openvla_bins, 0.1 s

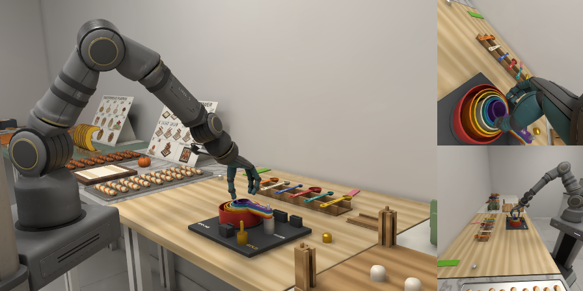R 64 123 1176, 8 98 19, 82 -17 55, 44, tips 13 10 104, 18 67 106, 3 67 105. Base. Camera 444, -6 -98 -19

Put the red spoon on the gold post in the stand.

128 123 127 128 128 128 140 128 128 128 128 128 128 128 128 128 128 128 128
